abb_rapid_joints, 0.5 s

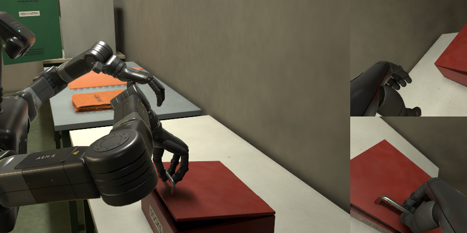R joints 116 37 -90 120 75 -85 79, 456 -83 166, -5 0 -100, 99 9 -5, 0, tips 15 35 124, 22 49 125, 4 50 124, -12 51 122, -28 49 109. L joints 108 75 -69 126 80 -68 36, 465 247 260, 28 -10 -95, -90 33 -30, 51, tips 15 -14 124, 21 -80 125, 4 -80 125, -13 -80 122, -28 -83 109. Torso joints 204. Base. Camera 256 -1005 620, 22 93 -30, 97 -23 -1
T_ROB_R: MoveAbsJ [115.8,37.1,-90.2,120.1,74.7,-85.0,79.1], vmax, fine, tool0;
T_ROB_R: g_MoveTo 0.0;
T_ROB_R: Set_thumb [15.3,35.1,124.0];
T_ROB_R: Set_index [22.3,48.8,125.2];
T_ROB_R: Set_middle [3.8,49.8,123.9];
T_ROB_R: Set_ring [-12.2,50.6,121.8];
T_ROB_R: Set_little [-27.7,49.2,108.8];
T_ROB_L: MoveAbsJ [107.6,74.5,-68.6,126.0,80.1,-67.6,36.2], vmax, fine, tool0;
T_ROB_L: g_MoveTo 51.4;
T_ROB_L: Set_thumb [15.0,-13.6,124.4];
T_ROB_L: Set_index [21.1,-79.7,125.0];
T_ROB_L: Set_middle [4.0,-80.3,125.4];
T_ROB_L: Set_ring [-13.0,-80.3,121.9];
T_ROB_L: Set_little [-27.8,-82.6,109.3];
Set_torso [204.0];
Set_base [0.0,0.0,0.0];

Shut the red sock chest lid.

T_ROB_R: MoveAbsJ [114.4,37.8,-91.9,123.4,71.3,-84.0,82.2], vmax, fine, tool0;
T_ROB_R: Set_thumb [16.3,51.3,118.2];
T_ROB_R: Set_index [19.9,39.3,120.9];
T_ROB_R: Set_middle [4.0,48.3,123.1];
T_ROB_R: Set_ring [-11.8,47.2,120.1];
T_ROB_R: Set_little [-27.7,49.0,109.4];
T_ROB_L: MoveAbsJ [107.9,75.5,-68.3,122.4,84.1,-69.6,30.6], vmax, fine, tool0;
T_ROB_L: g_MoveTo 51.3;
T_ROB_L: Set_thumb [15.1,-13.4,124.4];
T_ROB_L: Set_index [21.1,-79.1,125.0];
T_ROB_L: Set_middle [4.1,-80.3,125.3];
T_ROB_L: Set_ring [-13.0,-79.7,121.9];
T_ROB_L: Set_little [-27.7,-82.8,109.3];
Set_torso [203.1];
Set_base [-0.1,-0.1,0.0];
